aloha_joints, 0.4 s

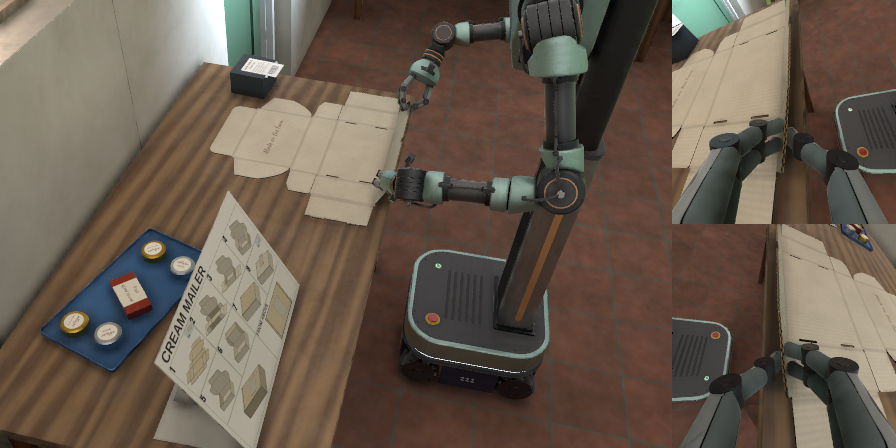R joints -28 26 109 71 -60 -17, 333 -182 836, 29 69 -66, 93 -3 37, 0, tips 0 -6 145, 12 7 146, -12 9 146. L joints -24 25 106 72 -65 -20, 345 181 835, 24 -71 -66, -93 3 -37, 0, tips 0 7 146, 12 -6 145, -12 -8 146. Torso joints 797. Base. Camera 292 1480 1944, 10 -71 -70, -98 -19 5
[-0.410, 0.431, 1.843, 1.252, -1.134, -0.348, 0.00, 0.000, 0.007, 0.146, 0.012, -0.006, 0.145, -0.012, -0.008, 0.146, -0.487, 0.448, 1.899, 1.243, -1.045, -0.296, 0.00, 0.000, -0.006, 0.145, 0.012, 0.007, 0.146, -0.012, 0.009, 0.146, 0.797, 0.000, 0.000, 0.000]

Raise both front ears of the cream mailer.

[-0.149, 0.294, 1.782, 0.968, -1.595, -0.582, 0.00, 0.000, -0.011, 0.137, 0.012, 0.005, 0.139, -0.012, 0.005, 0.140, -0.218, 0.325, 1.845, 0.987, -1.524, -0.517, 0.00, 0.000, 0.011, 0.136, 0.012, -0.006, 0.140, -0.012, -0.005, 0.140, 0.797, 0.000, 0.000, 0.000]
